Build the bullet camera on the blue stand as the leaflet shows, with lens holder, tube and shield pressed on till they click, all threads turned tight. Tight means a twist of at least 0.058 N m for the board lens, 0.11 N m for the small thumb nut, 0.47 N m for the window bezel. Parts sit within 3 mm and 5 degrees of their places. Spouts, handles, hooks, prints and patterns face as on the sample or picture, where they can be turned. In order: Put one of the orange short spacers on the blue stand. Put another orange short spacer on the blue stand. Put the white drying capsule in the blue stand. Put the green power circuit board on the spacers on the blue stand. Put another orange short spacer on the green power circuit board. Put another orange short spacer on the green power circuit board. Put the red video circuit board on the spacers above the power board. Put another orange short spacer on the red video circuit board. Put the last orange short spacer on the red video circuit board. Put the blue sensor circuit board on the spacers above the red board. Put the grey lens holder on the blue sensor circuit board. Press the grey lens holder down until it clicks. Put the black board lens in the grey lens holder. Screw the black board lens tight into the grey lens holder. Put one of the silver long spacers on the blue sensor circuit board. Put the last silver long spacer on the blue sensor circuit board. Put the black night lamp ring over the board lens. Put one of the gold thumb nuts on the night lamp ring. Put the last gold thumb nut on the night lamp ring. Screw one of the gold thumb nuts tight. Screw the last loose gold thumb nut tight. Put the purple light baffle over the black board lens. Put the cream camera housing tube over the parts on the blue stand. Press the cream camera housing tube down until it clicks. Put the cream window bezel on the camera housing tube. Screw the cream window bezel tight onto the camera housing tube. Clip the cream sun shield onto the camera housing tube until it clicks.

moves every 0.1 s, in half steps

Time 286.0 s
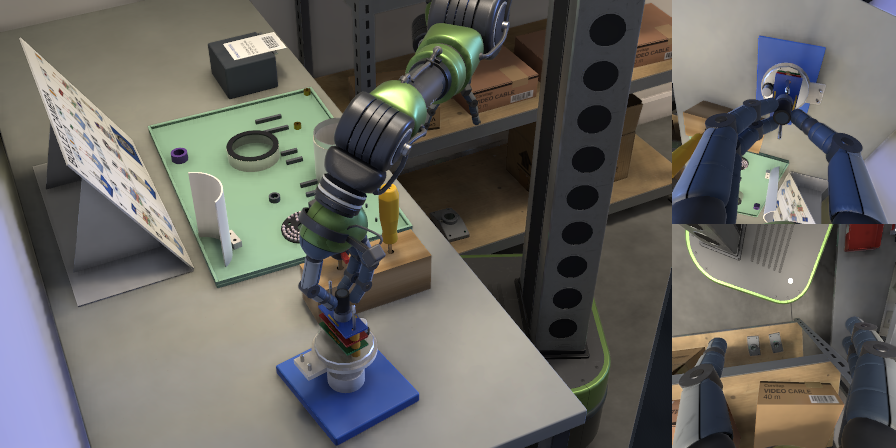C539 R549814719494599485409488461126t500425646i512574647m488574647e565676710 L489717476504600502414505449012t500515646i512485647m488487646e538666563

L501500504500636502500t500499499i500501499
L501498504499600504500t500500501i500501500m500500501
L500496502499540504500t500501501i500499501m500499501
L502496500500462502500t500503501i500497501m500497501
L502496500500400500500t500504500i500496500m500496500
